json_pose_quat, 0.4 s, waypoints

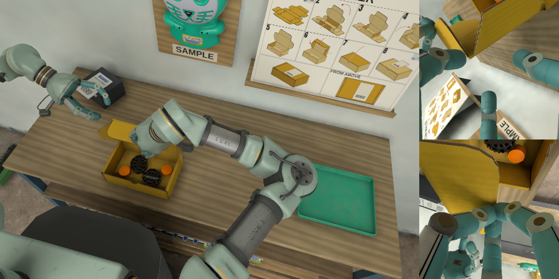R 433 -6 206, 20 50 -85, -89 45 6, 0, tips 0 0 144, 6 8 147, -5 8 146. L 506 164 200, -9 -84 -53, 6 52 -85, 52, tips 0 34 146, 29 -17 146, -29 -17 147. Base. Camera 58 -258 884, 54 10 -84, 24 -97 4
{"right": {"position": [0.433, -0.006, 0.206], "rotation": [0.221, -0.495, 0.824, 0.169], "gripper": 0.000, "thumb": [0.000, 0.000, 0.144], "index": [0.006, 0.008, 0.147], "middle": [-0.005, 0.008, 0.146]}, "left": {"position": [0.506, 0.164, 0.200], "rotation": [0.027, -0.047, -0.873, 0.485], "gripper": 0.052, "thumb": [0.000, 0.034, 0.146], "index": [0.029, -0.017, 0.146], "middle": [-0.029, -0.017, 0.147]}, "base": [0.000, 0.000, 0.000]}

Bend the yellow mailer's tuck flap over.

{"right": {"position": [0.441, -0.006, 0.178], "rotation": [0.253, -0.500, 0.815, 0.147], "gripper": 0.046, "thumb": [0.000, 0.027, 0.124], "index": [-0.029, -0.016, 0.111], "middle": [0.029, -0.017, 0.112]}, "left": {"position": [0.507, 0.163, 0.200], "rotation": [0.024, -0.049, -0.874, 0.483]}, "base": [0.000, 0.000, -0.001]}
